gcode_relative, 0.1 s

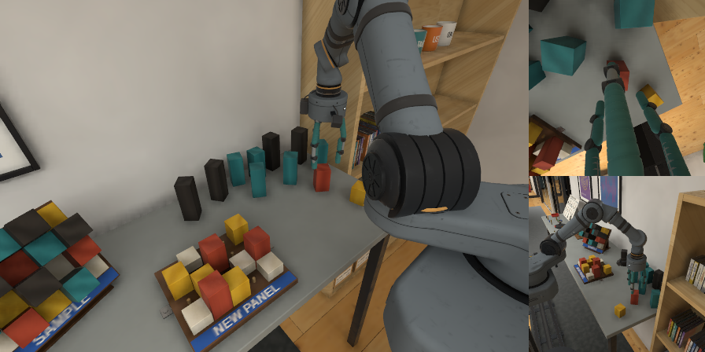R 542 -171 115, 0 0 -100, 15 -99 0, 72. Base. Camera 89 398 557, 65 -49 -57, -63 -77 -5

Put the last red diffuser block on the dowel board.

G91 G1 X0.4 Y0.3 Z-7.3
